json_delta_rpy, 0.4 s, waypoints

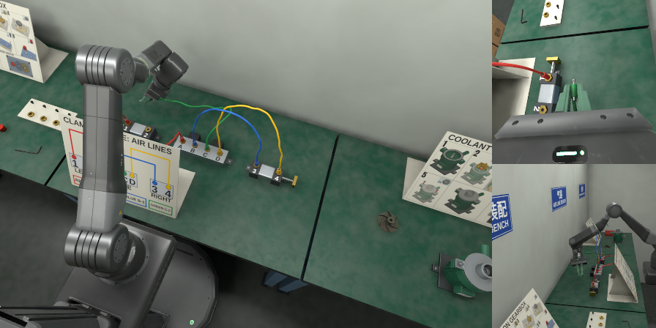R 623 209 110, -23 61 -76, 97 15 -18, 12. Base. Camera 36 -381 1088, 42 12 -90, 33 -94 3

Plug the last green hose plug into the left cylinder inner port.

{"arm": {"position": {"x": -46.4, "y": -19.1, "z": 53.5}, "rotation": {"roll": -39.1, "pitch": 2.1, "yaw": -13.5}, "grip": 0.00}, "base": {"forward": -0.1, "left": -0.3, "turn_left": 0.0}}
